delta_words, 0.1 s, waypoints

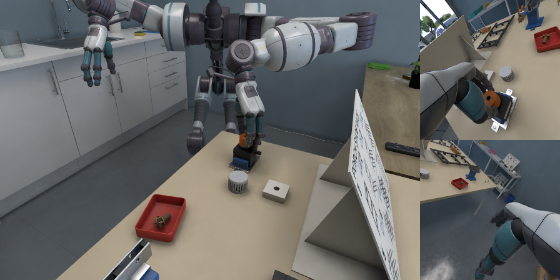R -385 258 921, 0 100 0, -11 0 -99, 119, tips 21 -14 152, 30 130 154, 6 130 155. L 116 394 703, 1 100 0, -35 0 94, 34, tips 21 -32 153, 34 -87 154, 9 -85 154. Base. Camera 1240, 0 50 87, 100 0 0

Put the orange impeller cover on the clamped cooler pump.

R up 1 near 1 tipaway 0 L right 1 down 1 cw 35 tipleft 1 close 15t504470490i498516496m499516494 B500500500
